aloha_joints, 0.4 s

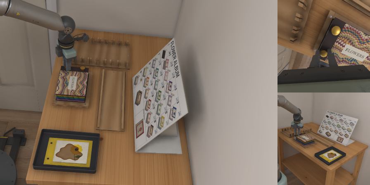R joints -56 22 -30 101 12 60 172, 455 266 62, 0 0 -100, 50 -87 0, 21. Torso joints 331. Camera 633 -842 1093, 10 69 -72, 99 -1 13
[-0.983, 0.385, -0.520, 1.760, 0.216, 1.056, 3.006, 0.19, 0.331]

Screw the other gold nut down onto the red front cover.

[-0.987, 0.384, -0.524, 1.762, 0.220, 1.053, 3.016, 0.28, 0.331]
